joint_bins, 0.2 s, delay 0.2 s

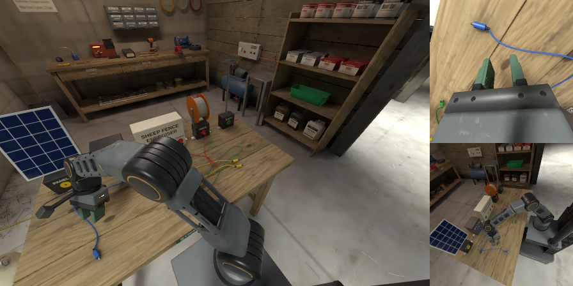R joints -37 31 87 27 69 -109, 410 359 89, -30 30 -91, 71 70 0, 32. Torso joints 386. Base. Camera 10 121 601, 63 -41 -66, -55 -84 0

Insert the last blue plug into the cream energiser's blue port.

118 135 120 118 143 96 87 128 128 128 128
